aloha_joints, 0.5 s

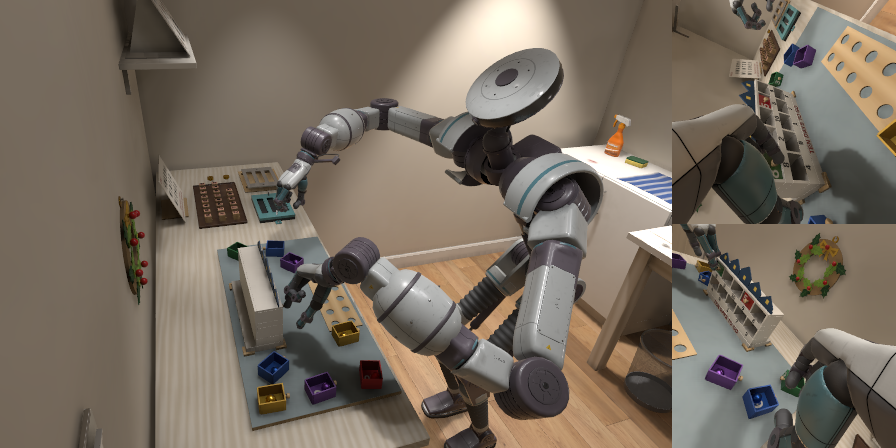R joints 95 81 -67 122 77 -46 13, 659 -330 152, 12 7 -99, 85 50 14, 18, tips 24 32 133, 25 85 135, 9 55 92. L joints 76 45 -38 113 64 -70 -41, 757 152 133, 49 9 -87, -18 98 0, 36, tips 21 -19 153, 21 -97 155, 8 -55 92. Torso joints 385. Base. Camera 972 1013 909, -29 -81 -51, -95 31 5
[1.331, 0.779, -0.660, 1.978, 1.124, -1.214, -0.717, 0.31, 0.021, -0.019, 0.153, 0.021, -0.097, 0.155, 0.008, -0.055, 0.092, 1.667, 1.418, -1.161, 2.131, 1.336, -0.806, 0.231, 0.15, 0.024, 0.032, 0.133, 0.025, 0.085, 0.135, 0.009, 0.055, 0.092, 0.385, 0.000, 0.000, 0.000]

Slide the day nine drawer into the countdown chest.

[1.253, 0.849, -0.642, 2.101, 1.146, -1.207, -0.680, 0.30, 0.022, -0.019, 0.153, 0.021, -0.098, 0.154, 0.008, -0.054, 0.092, 1.667, 1.418, -1.160, 2.133, 1.335, -0.806, 0.232, 0.15, 0.024, 0.032, 0.133, 0.026, 0.085, 0.135, 0.009, 0.055, 0.093, 0.385, 0.000, 0.000, 0.000]
